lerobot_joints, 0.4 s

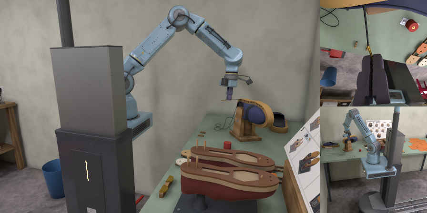R joints 52 40 -20 95 -9 61 147, 266 -486 1003, -14 4 -99, -82 -56 9, 2. Torso joints 582. Base. Camera -826 -557 1222, 90 36 -24, 37 -93 -2
{"j1.pos": 51.6, "j2.pos": 40.0, "j3.pos": -19.7, "j4.pos": 94.6, "j5.pos": -8.9, "j6.pos": 61.4, "j7.pos": 146.9, "grip.pos": 2, "t1.pos": 582.2, "forward.pos": 0.0, "left.pos": 0.0, "turn_left.pos": 0.0}

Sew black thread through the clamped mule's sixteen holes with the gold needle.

{"j1.pos": 44.1, "j2.pos": 28.4, "j3.pos": -17.5, "j4.pos": 114.3, "j5.pos": -4.6, "j6.pos": 47.7, "j7.pos": 146.4, "grip.pos": 0, "t1.pos": 582.1, "forward.pos": -0.1, "left.pos": 0.0, "turn_left.pos": 0.0}
